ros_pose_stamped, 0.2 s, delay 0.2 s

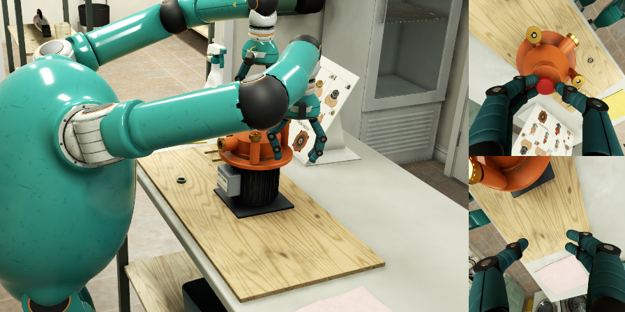R 461 -235 225, 0 0 -100, 93 -36 0, 59, tips 0 -39 145, 12 38 147, -12 37 147. L 459 -43 293, 0 0 -100, -65 76 0, 25, tips 0 21 145, 12 -21 147, -12 -20 147. Base. Camera -228 -1359 813, 39 82 -42, 91 -42 4
right_pose: {position: {x: 0.4612, y: -0.2345, z: 0.2245}, orientation: {x: 0.824, y: 0.566, z: -0.002, w: 0.001}}
right_gripper: {position: 0.0594}
right_thumb: {thumb_x: 0.0000, thumb_y: -0.0386, thumb_z: 0.1454}
right_index: {index_x: 0.0115, index_y: 0.0384, index_z: 0.1468}
right_middle: {middle_x: -0.0115, middle_y: 0.0374, middle_z: 0.1468}
left_pose: {position: {x: 0.4592, y: -0.0432, z: 0.2929}, orientation: {x: -0.350, y: 0.937, z: 0.000, w: 0.003}}
left_gripper: {position: 0.0250}
left_thumb: {thumb_x: 0.0000, thumb_y: 0.0214, thumb_z: 0.1450}
left_index: {index_x: 0.0115, index_y: -0.0213, index_z: 0.1465}
left_middle: {middle_x: -0.0115, middle_y: -0.0202, middle_z: 0.1467}
base: {forward: 0.0000, left: 0.0000, turn_left: 0.000}

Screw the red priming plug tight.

right_pose: {position: {x: 0.4613, y: -0.2348, z: 0.2247}, orientation: {x: 0.824, y: 0.566, z: -0.002, w: 0.002}}
right_gripper: {position: 0.0600}
right_thumb: {thumb_x: 0.0000, thumb_y: -0.0382, thumb_z: 0.1450}
right_index: {index_x: 0.0115, index_y: 0.0389, index_z: 0.1463}
right_middle: {middle_x: -0.0115, middle_y: 0.0378, middle_z: 0.1468}
left_pose: {position: {x: 0.4587, y: -0.0448, z: 0.2931}, orientation: {x: -0.702, y: 0.713, z: 0.002, w: 0.003}}
left_gripper: {position: 0.0345}
left_thumb: {thumb_x: 0.0000, thumb_y: 0.0260, thumb_z: 0.1449}
left_index: {index_x: 0.0115, index_y: -0.0253, index_z: 0.1465}
left_middle: {middle_x: -0.0115, middle_y: -0.0260, middle_z: 0.1466}
